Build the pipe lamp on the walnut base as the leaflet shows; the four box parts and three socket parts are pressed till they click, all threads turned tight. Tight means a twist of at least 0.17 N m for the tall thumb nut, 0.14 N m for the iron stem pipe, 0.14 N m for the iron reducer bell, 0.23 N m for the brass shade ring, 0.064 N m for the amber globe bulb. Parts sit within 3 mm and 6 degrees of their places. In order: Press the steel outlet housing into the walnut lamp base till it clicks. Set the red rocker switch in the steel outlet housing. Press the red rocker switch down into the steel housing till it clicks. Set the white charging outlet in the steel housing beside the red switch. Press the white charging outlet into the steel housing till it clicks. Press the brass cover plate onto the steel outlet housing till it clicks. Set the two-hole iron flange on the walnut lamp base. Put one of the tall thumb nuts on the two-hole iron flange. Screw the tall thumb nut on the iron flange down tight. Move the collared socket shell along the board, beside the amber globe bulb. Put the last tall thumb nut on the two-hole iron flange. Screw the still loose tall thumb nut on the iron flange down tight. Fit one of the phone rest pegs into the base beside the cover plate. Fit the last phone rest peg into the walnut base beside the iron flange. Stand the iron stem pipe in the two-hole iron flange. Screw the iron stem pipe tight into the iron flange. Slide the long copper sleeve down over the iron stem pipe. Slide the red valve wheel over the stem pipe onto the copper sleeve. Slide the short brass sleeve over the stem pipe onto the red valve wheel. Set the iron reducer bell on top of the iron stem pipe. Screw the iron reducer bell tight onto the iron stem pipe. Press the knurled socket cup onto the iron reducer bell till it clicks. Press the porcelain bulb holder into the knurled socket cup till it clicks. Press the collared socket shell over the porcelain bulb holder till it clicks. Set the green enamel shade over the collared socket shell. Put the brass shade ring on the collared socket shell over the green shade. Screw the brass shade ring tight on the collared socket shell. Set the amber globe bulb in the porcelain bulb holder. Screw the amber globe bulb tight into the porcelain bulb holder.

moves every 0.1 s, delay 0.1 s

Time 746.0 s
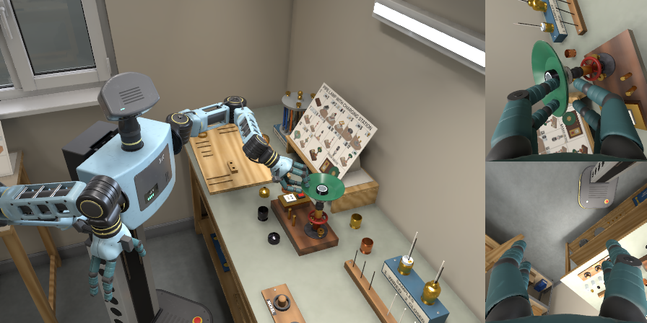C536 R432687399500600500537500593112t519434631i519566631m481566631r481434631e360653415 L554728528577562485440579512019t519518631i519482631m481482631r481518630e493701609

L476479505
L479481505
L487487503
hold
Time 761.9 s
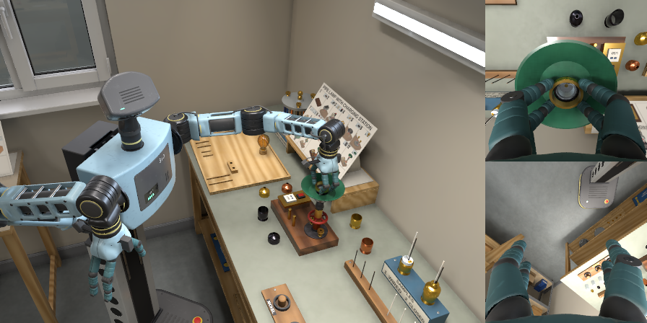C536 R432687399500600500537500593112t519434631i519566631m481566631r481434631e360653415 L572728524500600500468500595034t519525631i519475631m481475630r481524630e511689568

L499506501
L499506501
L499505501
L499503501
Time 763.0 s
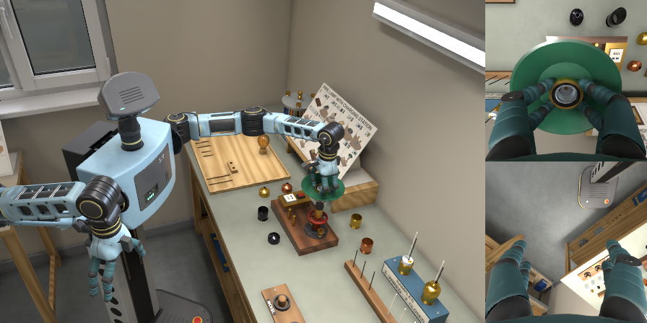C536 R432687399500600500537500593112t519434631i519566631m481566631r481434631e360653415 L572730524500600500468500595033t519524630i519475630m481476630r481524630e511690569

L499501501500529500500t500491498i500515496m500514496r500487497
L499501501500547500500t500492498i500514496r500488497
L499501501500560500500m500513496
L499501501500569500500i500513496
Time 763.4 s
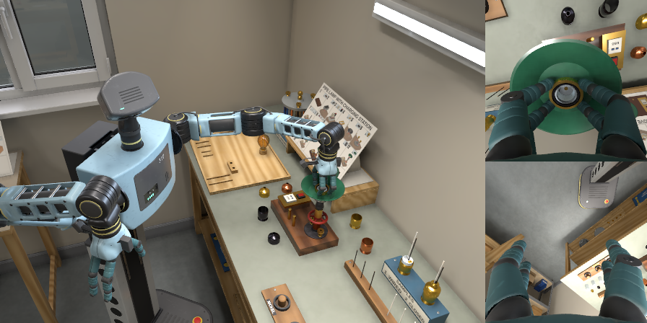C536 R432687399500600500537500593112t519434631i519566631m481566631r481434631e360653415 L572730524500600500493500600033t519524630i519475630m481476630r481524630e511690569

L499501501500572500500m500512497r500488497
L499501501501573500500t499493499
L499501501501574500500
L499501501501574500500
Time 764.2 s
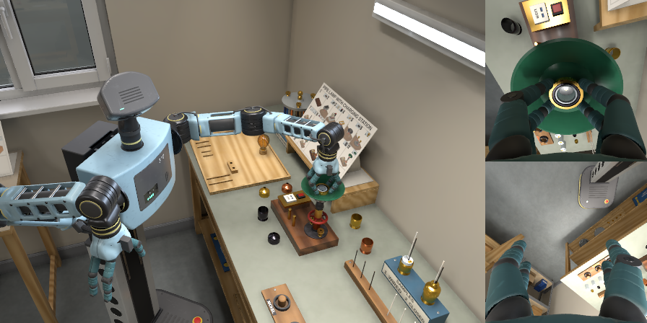C536 R432687399500600500537500593112t519434631i519566631m481566631r481434631e360653415 L572730524501600500600499501033t519525630i519475630m481475630r481524630e511689569

L499501501500574500500
L499501502500574500500
L499502502500573500500
L499502502500573500500
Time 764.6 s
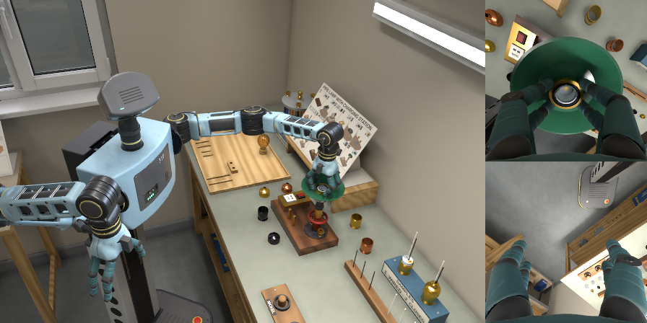C536 R432687399500600500537500593112t519434631i519566631m481566631r481434631e360653415 L571730524501600500560499420033t519525630i519475630m481476630r481524630e511689569

L499501501500573500500
L499501501500574500500
L499501501500574500500
L499502501500574500500
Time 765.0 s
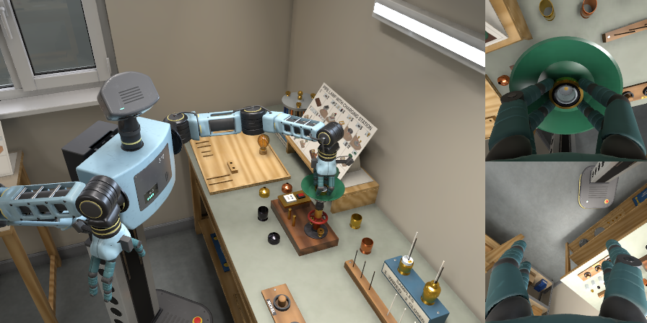C536 R432687399500600500537500593112t519434631i519566631m481566631r481434631e360653415 L571730524500600499481500402033t519525630i519475630m481475630r481524630e511689569

L499502501500573500500
L499502501500573500500
L499501501500573500500
L499501501500574500500
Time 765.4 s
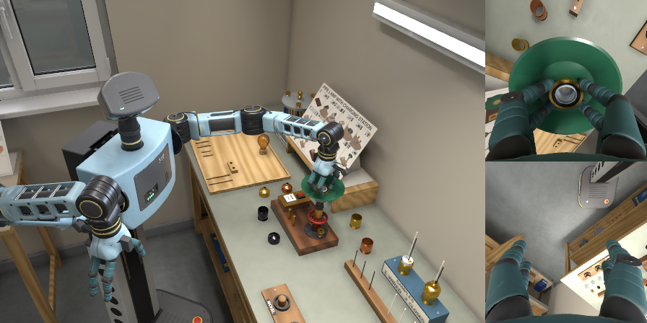C536 R432687399500600500537500593112t519434631i519566631m481566631r481434631e360653415 L571730524500600499415500448033t519525630i519475630m481475630r481524630e511689569

L499502501500572500500
L499502501500562500500
L499501501500548500500
L499501501500530500500
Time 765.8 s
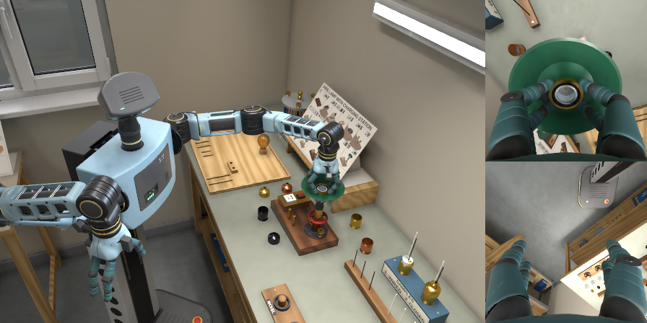C536 R432687399500600500537500593112t519434631i519566631m481566631r481434631e360653415 L571730524500600500401500515033t519525630i519475630m481475630r481524630e511689569

hold
hold
hold
hold
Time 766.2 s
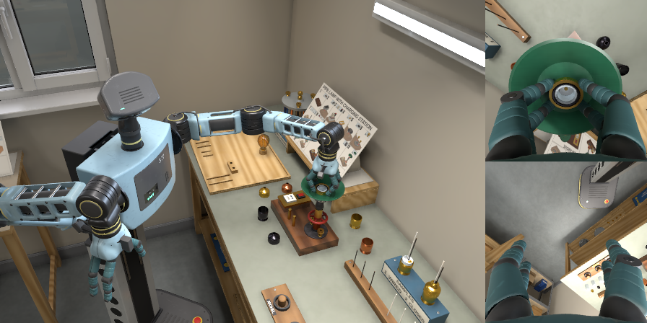C536 R432687399500600500537500593112t519434631i519566631m481566631r481434631e360653415 L572730524500600500408500540033t519525630i519475630m481475630r481524630e511689569

L499499501
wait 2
L499500501
Lt499494499i500510498m500510498r500491498
L499501501500499500500t500497499i500504499m500504499r500496499
L499502501500498500500t500501500i500499500m500499500r500501500
L499502501500492500500t500503500i500498500m500498500r500503500
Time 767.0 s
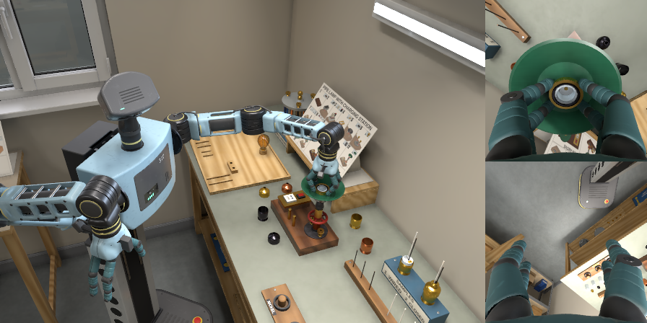C536 R432687399500600500537500593112t519434631i519566631m481566631r481434631e360653415 L572730524500600500408500539035t519525630i519474631m481474631r481525630e511689569

L499501501500484500500t500502500i500498500m500498500
L499501501500470500500
L499499501500457500500
L499499501500444500500
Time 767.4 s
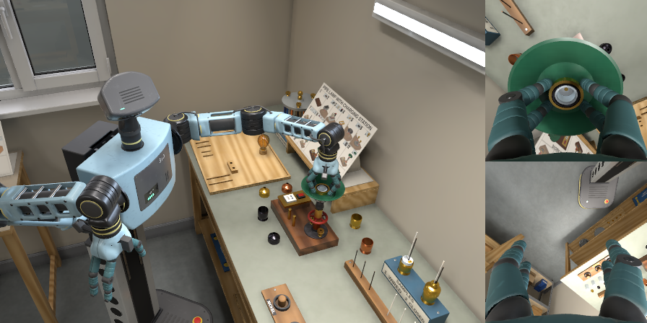C536 R432687399500600500537500593112t519434631i519566631m481566631r481434631e360653415 L572730524500600500401500512039t519527630i519472631m481473631r481527630e511689569

L498499501500436500500
L498499501500431500500
L499499501500429500500
L499499501500428500500
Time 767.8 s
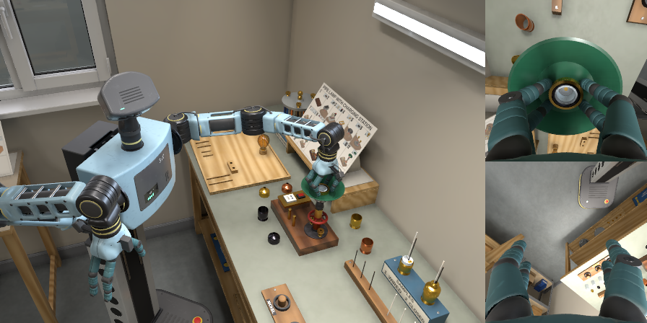C536 R432687399500600500537500593112t519434631i519566631m481566631r481434631e360653415 L571730524500600500420500440039t519528630i519472631m481472631r481527630e511689569

L499499501500428500500
L499499501500429500500t500501500m500499500r500501500
L499499501500429500500
L499499501500428500500i500499500
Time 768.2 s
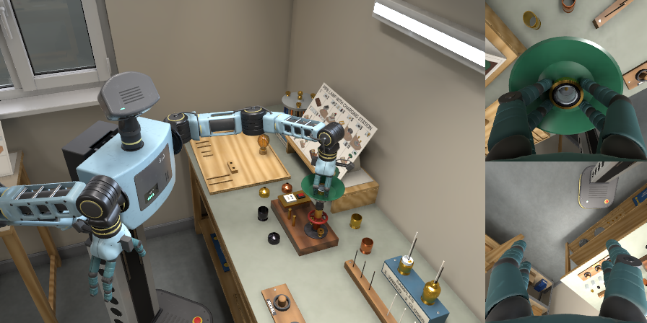C536 R432687399500600500537500593112t519434631i519566631m481566631r481434631e360653415 L572730524500600500489500401040t519528630i519472631m481472631r481528630e511689569

L499499501500428500500
L499499501500428500500
L499499501500428500500
L499499501500428500500
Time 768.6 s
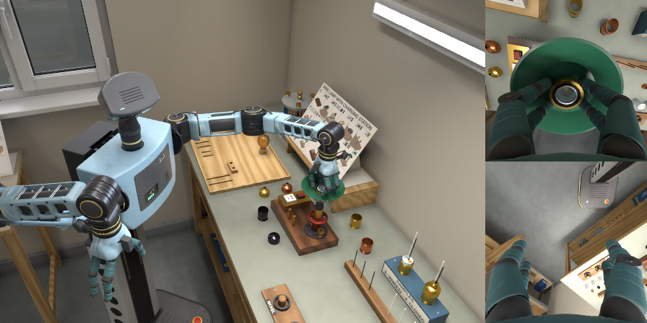C536 R432687399500600500537500593112t519434631i519566631m481566631r481434631e360653415 L572730524500600499566500424041t519528630i519471631m481472631r481528630e511690569

L499498501500428500500
L499498501500429500500
L499499501500429500500t499501501r500501501
L498499500500429500500
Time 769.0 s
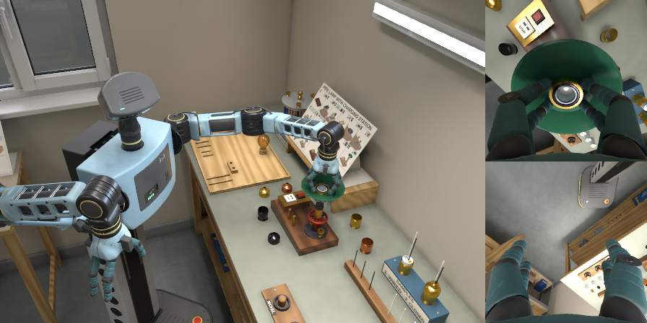C536 R432687399500600500537500593112t519434631i519566631m481566631r481434631e360653415 L572730524500600499599500486041t519528630i519471631m481472631r481528630e511690569

L498499501500428500500
L499499501500428500500
L499499501500428500500
L499499501500428501500
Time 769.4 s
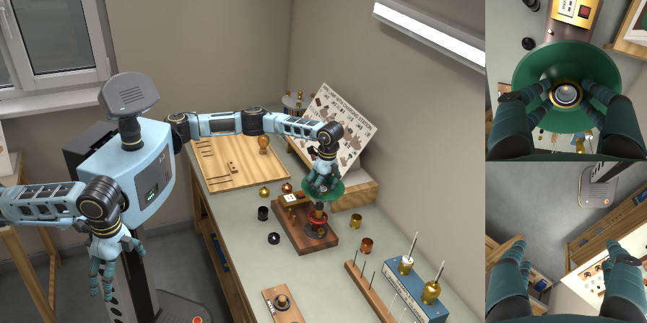C536 R432687399500600500537500593112t519434631i519566631m481566631r481434631e360653415 L572729524501600500571500571042t518529631i519471631m481472631r481529631e511690569

L499499501500428501500
L499499501500428500500
L499499501500429500500
L498499501500438500500
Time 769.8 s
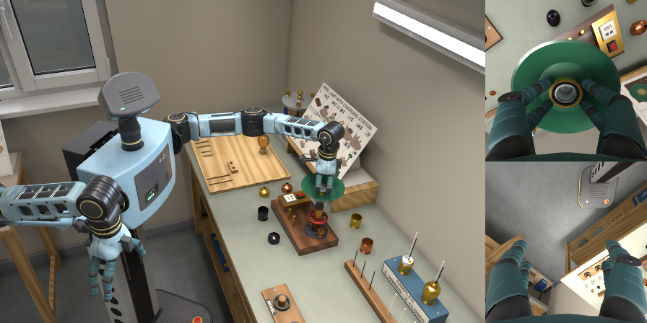C536 R432687399500600500537500593112t519434631i519566631m481566631r481434631e360653415 L572729524500600500496500600042t518529631i519471631m481472631r481529631e511690568

L499499501500450500500
L499500501500468500500
hold
hold
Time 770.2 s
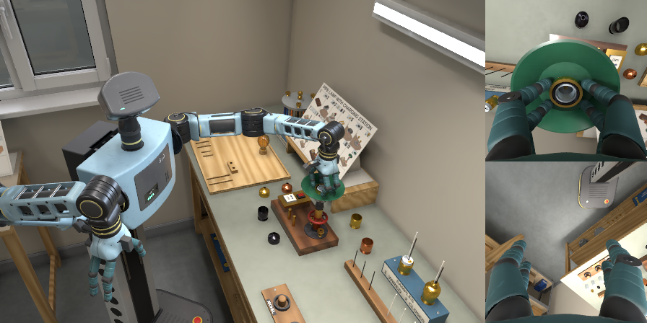C536 R432687399500600500537500593112t519434631i519566631m481566631r481434631e360653415 L572729524500600500453500588042t518529631i519471631m481472631r481529631e511691568

hold
hold
L499499501500505499500t500496500i500503501m500503501r500496500
L499499501500513499500t500495500i500504501m500504501r500494500
L499499501500526500500t500495500i500505500m500504500
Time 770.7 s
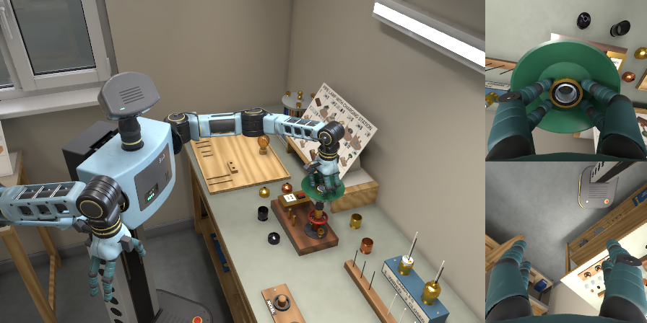C536 R432687399500600500537500593112t519434631i519566631m481566631r481434631e360653415 L572729524500600500453500588041t518529631i519472631m481472631r481529631e511691568

L499499501500540500500t500500499i500500499m500500499r500494500
L499500501500554500500t500497499i500505499m500505499r500495499
L499500501500564500500t500493498i500511497m500511497r500490497
L498500501500570500500t500489497i500517495m500517495r500485495
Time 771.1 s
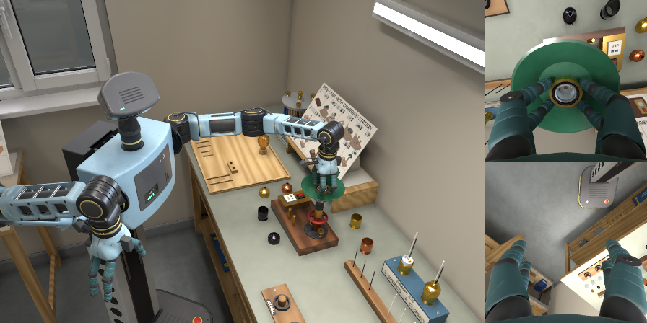C536 R432687399500600500537500593112t519434631i519566631m481566631r481434631e360653415 L572729524500600500499500600036t518526631i519473631m481474631r481525632e511690569

L498500501500572500500
L498499501500573500500t500491498i500516496m500515496
L498499501500573500500
L498499501500573500500
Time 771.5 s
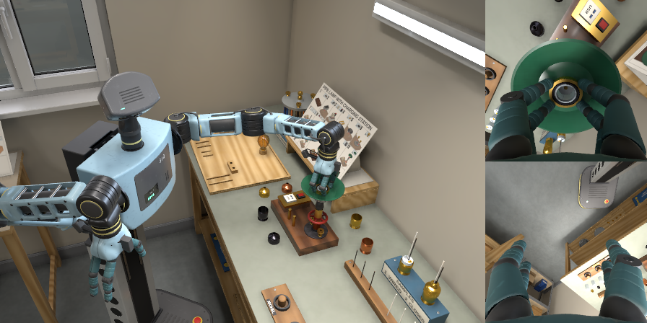C536 R432687399500600500537500593112t519434631i519566631m481566631r481434631e360653415 L572729524500600500572500569033t519524630i519475631m481475631r481524631e511690569

L498499501500573500500
L499499501500573500500
L499499501500573499500
L499499501500573499500
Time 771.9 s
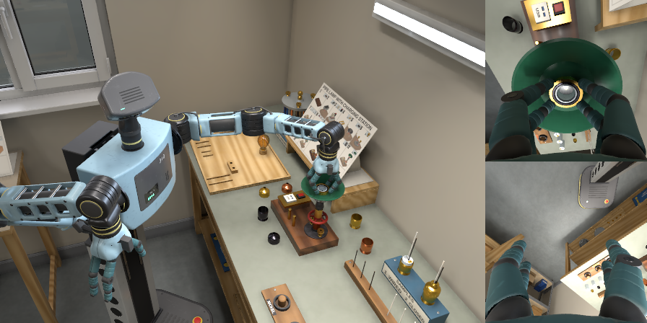C536 R432687399500600500537500593112t519434631i519566631m481566631r481434631e359653415 L572729524500600500600500493033t519525631i519475631m481476631r481524631e511690569

L499499501500574499500
L499499501500573500500
L499499501500573500500
L499500501500573500500
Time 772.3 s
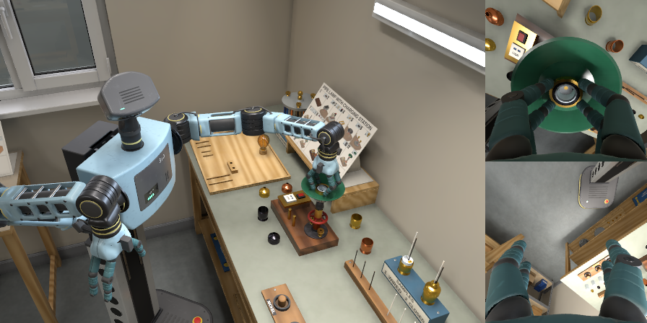C536 R432687399500600500537500593112t519434631i519566631m481566631r481434631e360653415 L572729524500600500569500428033t519525631i519475631m481476631r481524631e511689569

L499500502500573499500
L499499502500573499500
L499499501500573500500
L499500501500574500500
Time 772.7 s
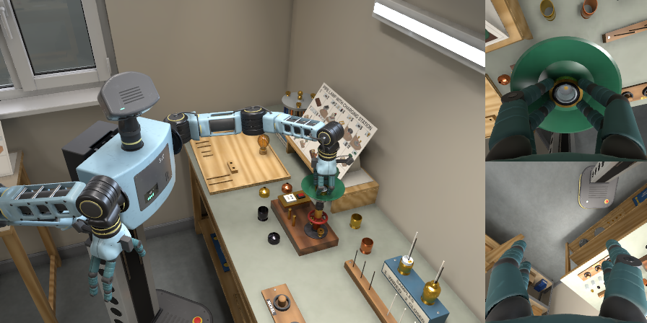C536 R432687399500600500537500593112t519434631i519566631m481566631r481434631e360653415 L571729524501600500493500400033t519525631i519475631m481476631r481524631e511689569

L499500501500574500500
L499500501500573500500
L499499501500573500500
L499499501500573500500
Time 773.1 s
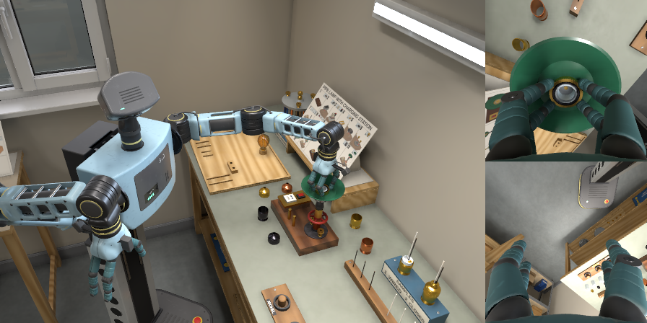C536 R432687399500600500537500593112t519434631i519566631m481566631r481434631e360653415 L571729524500600500415500447033t519525631i519475631m481476631r481524631e511689569

L499500501500571500500
L499500501500561500500
L499499501500548500500
L499499501500529500500
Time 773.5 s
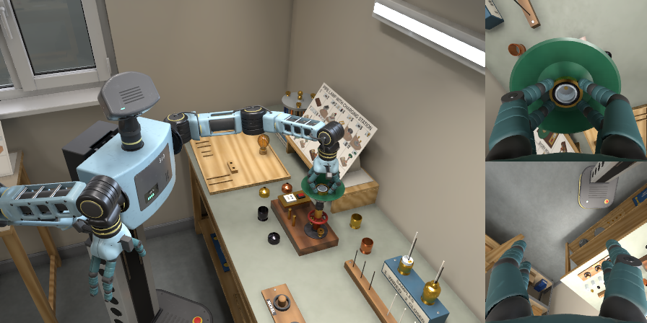C536 R432687399500600500537500593112t519434631i519566631m481566631r481434631e360653415 L572729524500600500402500522033t519525631i519475631m481476631r481524631e511689569

hold
L499499501500505500500
hold
hold
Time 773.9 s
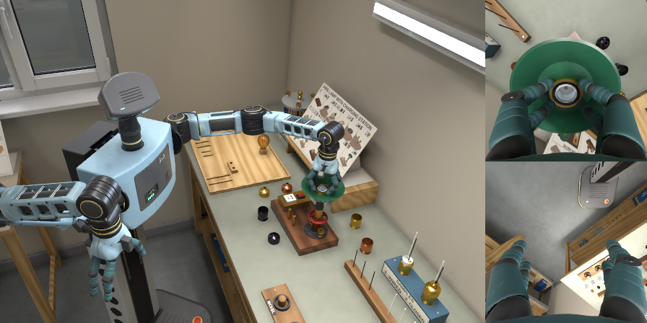C536 R432687399500600500537500593112t519434631i519566631m481566631r481434631e360653415 L572729524500600500408500539033t519525631i519475631m481476631r481524631e511689569

hold
L498499501500499500500t500495499i500508498m500507498r500493498
L498499501500497500500t500499500i500499500m500499500r500499500
L498499501500490500500t500502500i500498500m500498500r500502500
L499500501500481500500t500503500i500497500m500497500r500503500
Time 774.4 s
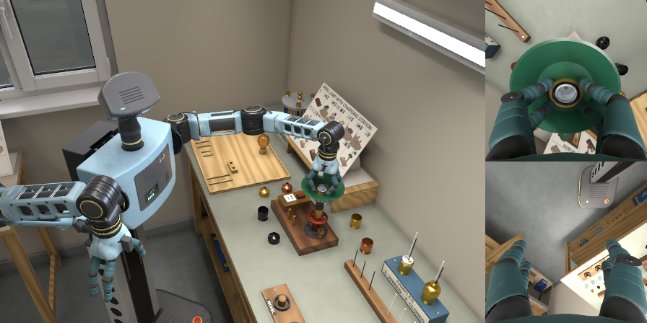C536 R432687399500600500537500593112t519434631i519566631m481566631r481434631e360653415 L571729524500600500407500538036t519525631i519473631m481474631r481525631e511689569

L499500501500467500500
L499500501500454500500
L499499501500442499500
L499499501500435499500r500502500
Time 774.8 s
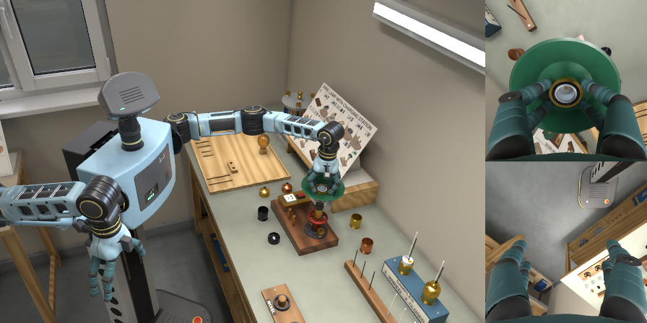C536 R432687399500600500537500593112t519434631i519566631m481566631r481434631e360653415 L571729524500600500400500500040t519528631i519471631m481472631r481527631e511689569

L499499501500431500500t500501500
L499500500500429500500m500499500
L499500500500428500500
L499500500500428500500
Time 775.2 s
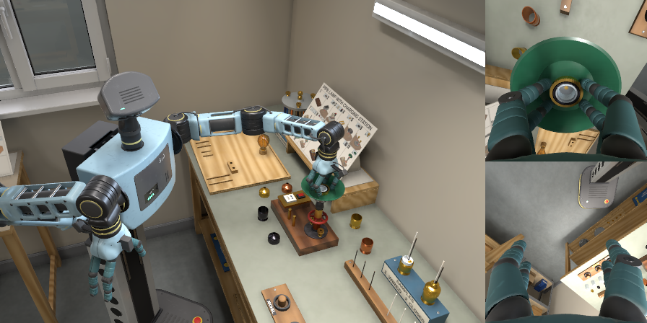C536 R432687399500600500537500593112t519434631i519566631m481566631r481434631e360653415 L572729524500600500429500429041t519529631i519471631m481472631r481529631e511689569

L499499501500428500500
L499499501500428500500
L498499501500428499500
L498500501500428499500
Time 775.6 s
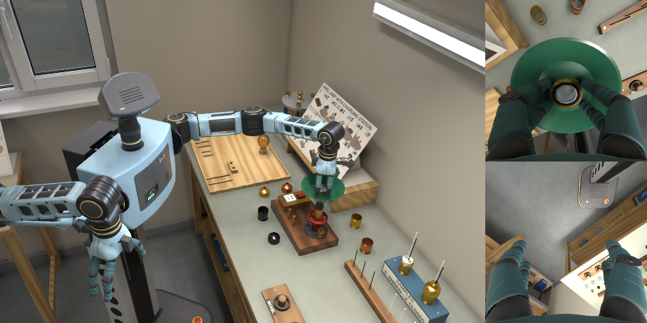C536 R432687399500600500537500593112t519434631i519566631m481566631r481434631e360653415 L572729524500600500494500400041t519529631i519471631m481471631r481529631e511689568

L499500501500429499500
L499500501500429500500
L499499501499428500500
L499499501499428500500
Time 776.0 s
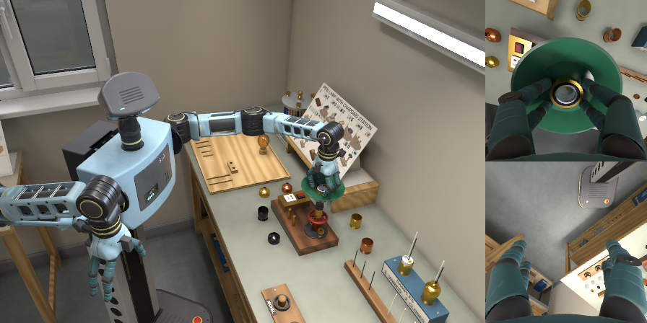C536 R432687399500600500537500593112t519434631i519566631m481566631r481434631e360653415 L572730524500600500576500435041t519529631i519471631m481471631r481529631e511690569

L499499501500428500500
L499500501500428500500
L499500501500428500500
L499500501500428500500
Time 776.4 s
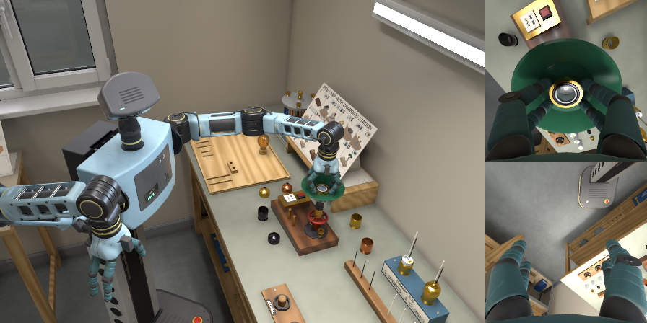C536 R432687399500600500537500593112t519434631i519566631m481566631r481434631e360653415 L572729524501600500599499512041t519529631i519471631m481471631r481529631e511690569

L499499501499428500500
L498499501499428500500
L498499501499428500500e501498499
L499500501500429500500
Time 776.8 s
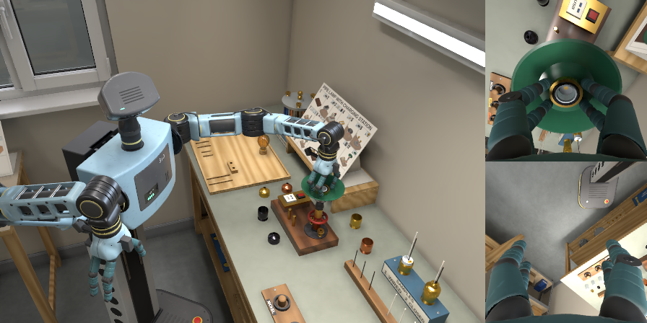C536 R432687399500600500537500593112t519434631i519566631m481566631r481434631e360653415 L572729524501600500559500581041t519529631i519471631m481471631r481529631e511691569

L499500501500429500500
L499500501500430500500
L499499501499440500500
L499499501499453500500
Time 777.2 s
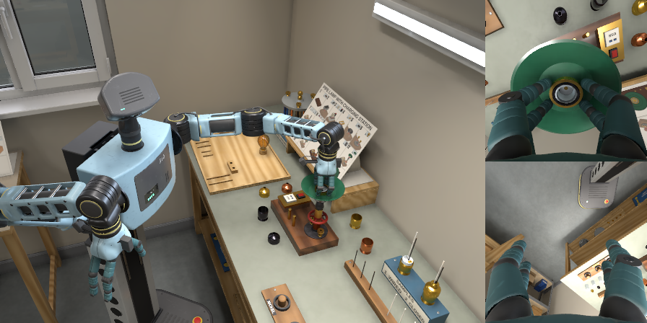C536 R432687399500600500537500593112t519434631i519566631m481566631r481434631e360653415 L572730524501600500492500600041t519529631i519471631m481471631r481529631e511690569

L499499501499471500500
hold
hold
hold
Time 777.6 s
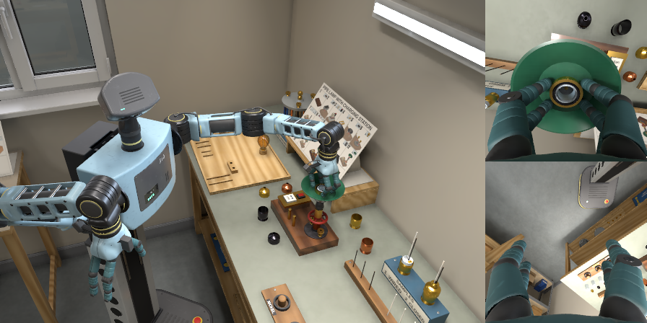C536 R432687399500600500537500593112t519434631i519566631m481566631r481434631e360653415 L572729524500600500451501587041t519529631i519471631m481471631r481529631e511691569

hold
L498500501500506500500t500496500i500505500m500504500r500495500
L498500501500513500500
L499500501500527500500t500496500i500505500m500504500r500495500
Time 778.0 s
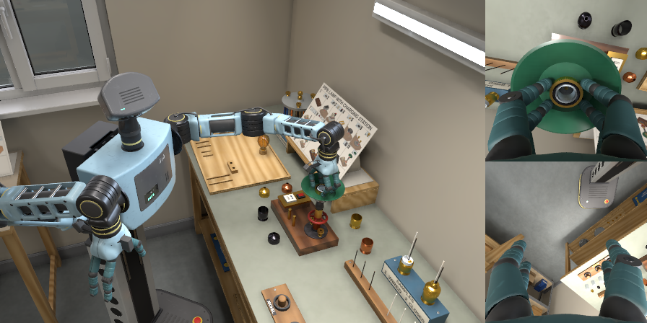C536 R432687399500600500537500593112t519434631i519566631m481566631r481434631e360653415 L571729524500600500455501589037t519526631i519473631m481473631r481527631e511691569

L499500501500540500500t499500500i500501500m500501500r500499500
L499499501500554500500t500497499i500507498m500506499r500493498
L499500501500564500500t500493498i500513496m500512497r500487496
L499500501500570500500t500490497i500516495m500515496r500484495
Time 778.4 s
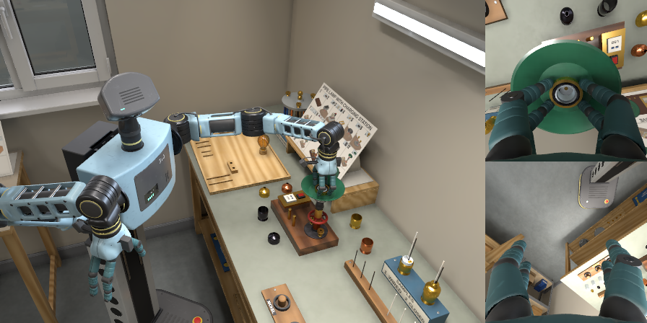C536 R432687399500600500537500593112t519434631i519566631m481566631r481434631e360653415 L572730524500600499508501600034t519525630i519475631m481475631r481525631e511690569

L499499501500573500500t500491498
L499499501500573500500i500514496
L499499501500573499500
L499499501500573499500
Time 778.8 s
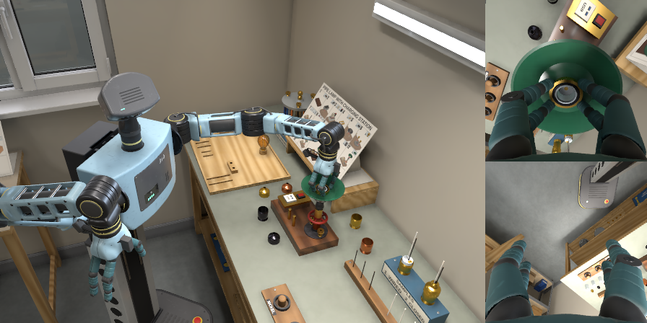C536 R432687399500600500537500593112t519434631i519566631m481566631r481434631e360653415 L572730524500600499572501569032t519524630i519475631m481475631r481525631e511690569

L498499501500574499500
L499499501500574500500
L499499501500574500500
L499499501500573500500
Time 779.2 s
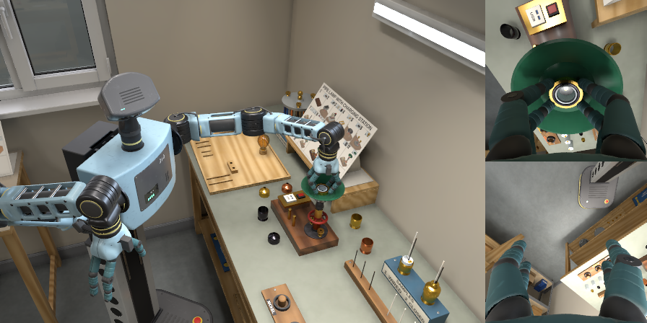C536 R432687399500600500537500593112t519434631i519566631m481566631r481434631e360653415 L572730524500600500600500492032t519524630i519475631m481475631r481525631e511690569

L498499501500573499500
L498499501500573499500
L498499501500574500500
L499499501500574500500
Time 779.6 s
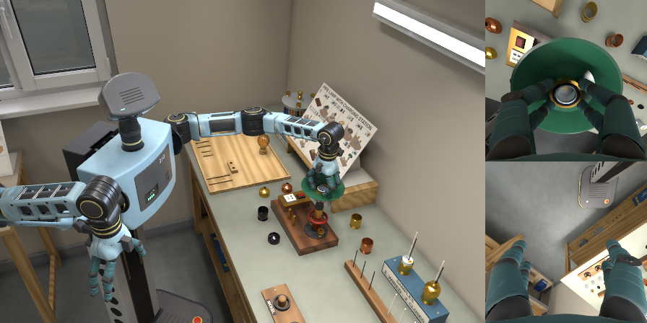C536 R432687399500600500537500593112t519434631i519566631m481566631r481434631e360653415 L571730524500600500552500415033t519524630i519475631m481475631r481525631e511689569

L499499501500574500500
L499499501500573500500
L498499501500573500500
L499499501500573500500
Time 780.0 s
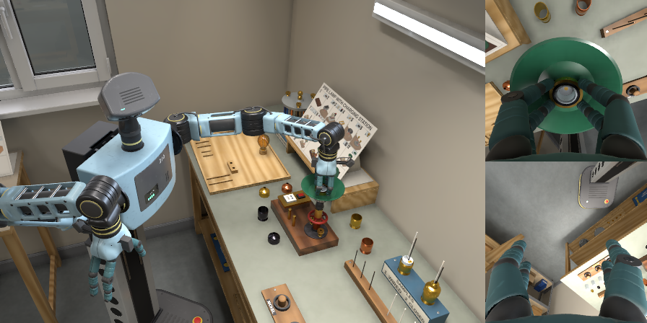C536 R432687399500600500537500593112t519434631i519566631m481566631r481434631e360654415 L572730524500600500482500402033t519524630i519475631m481475631r481525631e511689569

L499499501500573500500
L499499501500574500500
L498499501500574500500
L499499501500574500500
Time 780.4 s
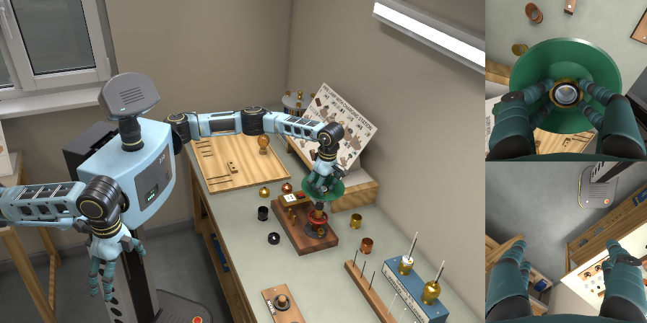C536 R432687399500600500537500593112t519434631i519566631m481566631r481434631e360653415 L572730524500600501409501458033t519524630i519475631m481475631r481525631e511689569

L499499501500571500500
L499499501500561500500
L499499501500547500500
L499499501500529500500
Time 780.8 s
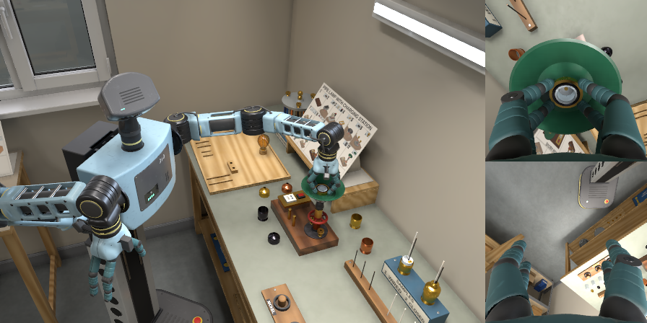C536 R432687399500600500537500593112t519434631i519566631m481566631r481434631e360653415 L572730524501600500403501523032t519524630i519475631m481475631r481525631e511689569

hold
L499499501500505500500
hold
hold
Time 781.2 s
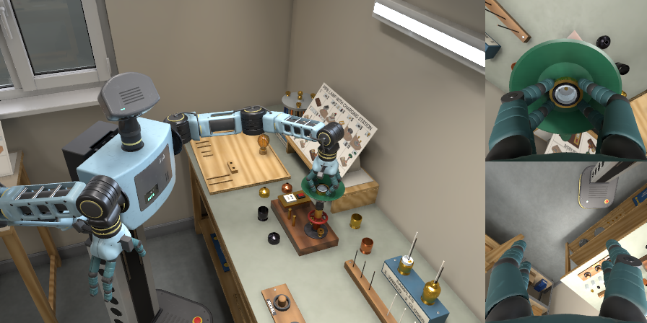C536 R432687399500600500537500593112t519434631i519566631m481566631r481434631e360653415 L572730524501600500408501540032t519524630i519475631m481475631r481525631e511689569

hold
L498499501500499500500t500496499i500507498m500507498r500493498
L498499501500497500500t500499500i500499500m500501500r500501500
L499499501500490500500t500502500i500498500m500498500r500502500
L499499501500481500500t500503500i500498500m500497500r500503500
L499499501500467500500m500498500r500502500
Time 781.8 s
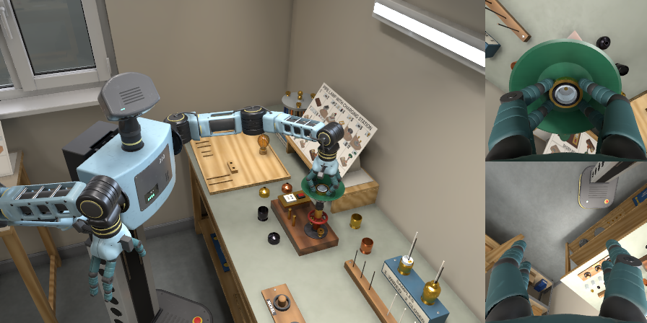C536 R432687399500600500537500593112t519434631i519566631m481566631r481434631e360653415 L571730524501600500407500537035t519525631i519474631m481474631r481526631e511689569

L499500501499454500500i500499500
L499500501499443500500
L499500501499435500500
L499500501500431500500i500499500
